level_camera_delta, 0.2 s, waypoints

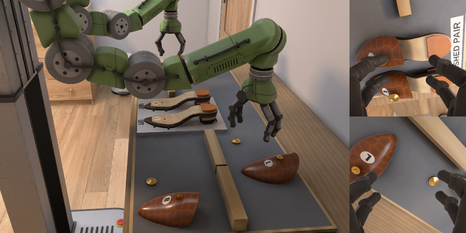R 222 457 774, 0 100 0, -72 0 69, 90, tips 18 -53 147, 18 53 147, -18 53 147, -18 -53 147. L -15 440 1403, 0 100 0, -99 0 14, 61, tips 19 38 146, 18 -38 146, -18 -38 147, -18 38 147. Base. Camera 565, 0 48 88, 100 -1 0

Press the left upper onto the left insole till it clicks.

R525508455500545500501t500500500i500500500m500500500r500500500 L500500500500500500499t500500500i500500500m500500500r500500500 B500500500
